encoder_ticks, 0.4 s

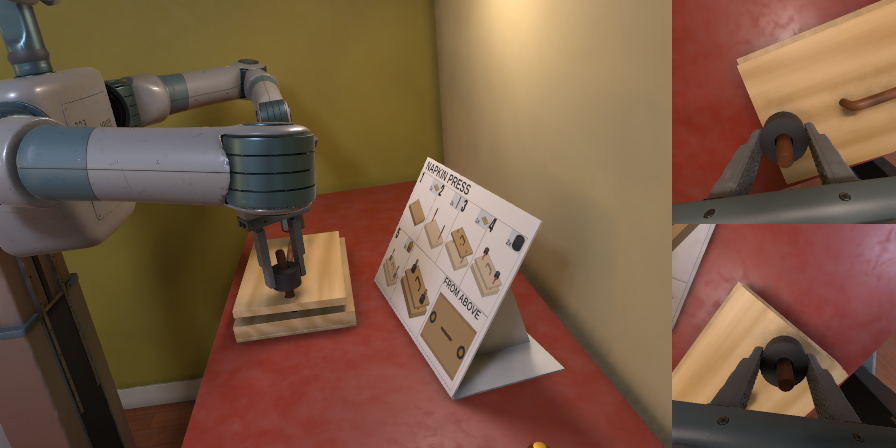R joints 86 23 -99 127 -99 84 -18, 427 -46 117, -1 0 -100, -85 -53 1, 57. L joints 90 56 -104 136 80 -80 69, 426 255 116, -1 -1 -100, -21 -98 1, 57. Torso joints 754. Base. Camera 557 -965 565, -2 93 -36, 99 -3 -14
3031,2312,924,3490,926,3001,1848,57,3068,2684,866,3590,2956,1139,2828,57,754,0,0,2048

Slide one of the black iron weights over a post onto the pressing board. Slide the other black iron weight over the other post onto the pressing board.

3020,2311,917,3488,911,2997,1849,47,3065,2680,847,3585,2940,1154,2830,47,753,0,0,2048
